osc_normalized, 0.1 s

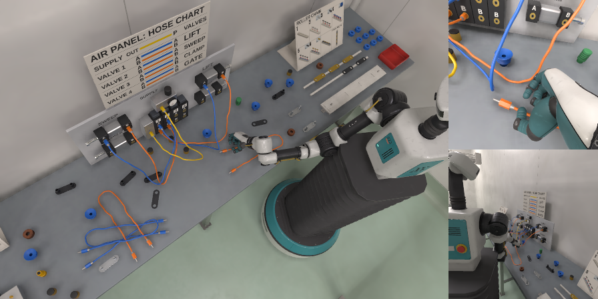R 582 -270 891, 43 9 -90, 21 -98 0, 8, tips 17 31 106, 18 64 108, 6 43 74, -10 40 66, -22 39 59. Base. Camera 889 374 2301, -17 -40 -90, -98 17 11

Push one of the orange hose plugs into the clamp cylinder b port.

[0.019, 0.007, -0.047, 0.001, 0.002, -0.015, 0.84, 0.000, 0.000, 0.000, 0.000, 0.000, 0.000, 0.000, 0.000, 0.000, 0.000, 0.000, 0.000, 0.000, 0.000, 0.000, 0.000, 0.000, 0.000]
